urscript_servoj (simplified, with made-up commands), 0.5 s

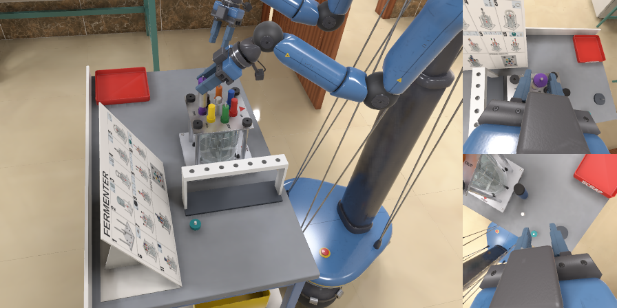R joints 25 2 112 23 -101 -57, 474 -302 228, 33 27 -90, 64 -77 0, 40. L joints -26 9 105 -9 -69 12, 590 -3 285, 69 -19 -70, -25 -97 1, 36. Torso joints 834. Base. Camera 778 896 959, -21 -66 -72, -97 24 7
right: servoj([0.4298, 0.0295, 1.9543, 0.4028, -1.7668, -1.0018])
right: rq_move(146)
left: servoj([-0.4608, 0.1550, 1.8361, -0.1491, -1.2093, 0.2065])
left: rq_move(158)
set_torso([0.834])
set_base([0.000, 0.000, 0.0000])

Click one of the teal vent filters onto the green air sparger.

left: servoj([-0.4466, 0.1778, 1.9413, -0.1343, -1.3464, 0.1725])
left: rq_move(136)
set_base([0.000, 0.000, -0.0002])
